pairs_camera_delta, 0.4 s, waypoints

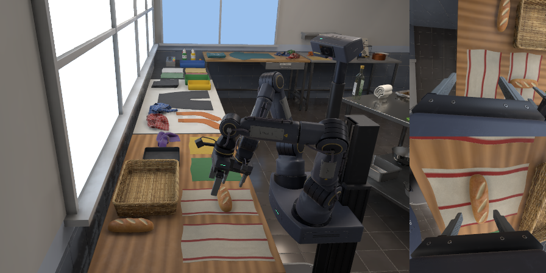R 127 211 1551, -28 83 48, -96 -22 -18, 71. L 30 162 1176, -24 89 40, -5 -42 91, 99. Base. Camera 905, 2 -92 -39

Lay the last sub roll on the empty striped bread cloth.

R: position x=+7 y=-5 z=+6 rotation rx=-2.5 ry=+1.8 rz=-4.3 grip=-3 | L: position x=-92 y=+24 z=+53 rotation rx=+0.3 ry=-1.6 rz=+4.5 grip=-3
